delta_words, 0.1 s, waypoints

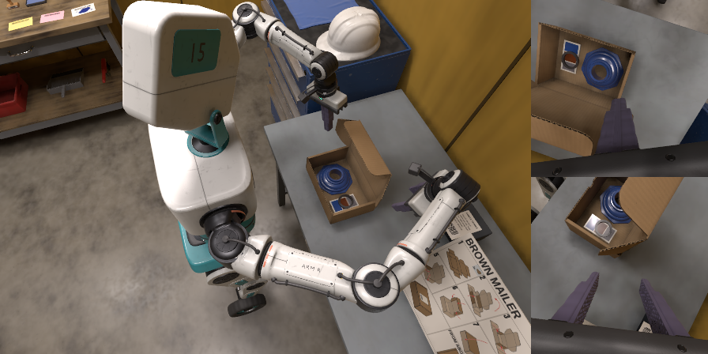R 373 895 414, -8 94 33, 75 -16 64, 66. L 171 902 702, 15 99 -6, -66 15 73, 0. Base. Camera 1928, -5 87 49, 100 6 0

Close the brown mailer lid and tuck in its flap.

R right 0 tipaway 0 L up 10 away 30 tipnear 4 ccw 8 tipleft 2 open 1 B500500500
